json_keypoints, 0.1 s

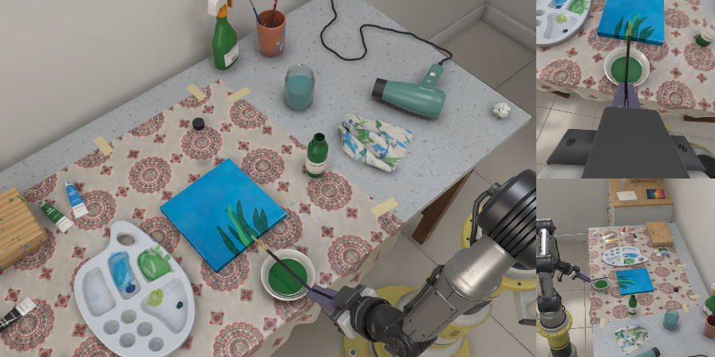R 355 113 67, 56 -44 -70, -62 -78 0, 4. Camera 402 408 937, 7 -53 -85, -99 -11 -1
{"arm": {"points": [288.7, 165.7, 151.2, 363.0, 122.3, 66.6, 348.0, 103.3, 66.6]}}

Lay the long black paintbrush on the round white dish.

{"arm": {"points": [287.1, 166.2, 136.9, 360.6, 122.7, 51.7, 345.3, 103.6, 51.8]}}
